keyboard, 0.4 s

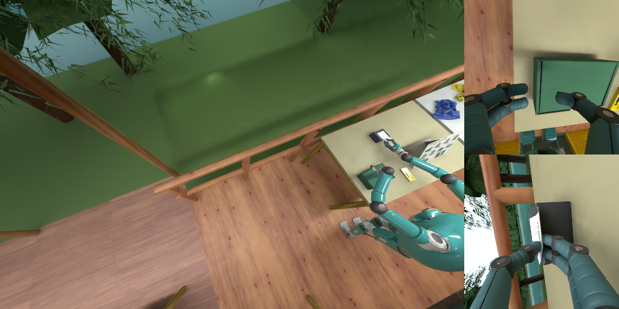R 1513 1536 750, -14 32 94, 5 95 -31, 0, tips 0 -8 145, 12 6 147, -12 4 145. L 1169 1459 362, 19 98 9, 89 -21 40, 38, tips 0 28 130, 12 -27 130, -12 -26 130. Base. Camera 1616, -6 92 38, 100 7 0

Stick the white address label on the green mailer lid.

R> a43 r40 s28 k5 l1 thumb 0 -3 2 index 0 3 2 middle 0 1 1
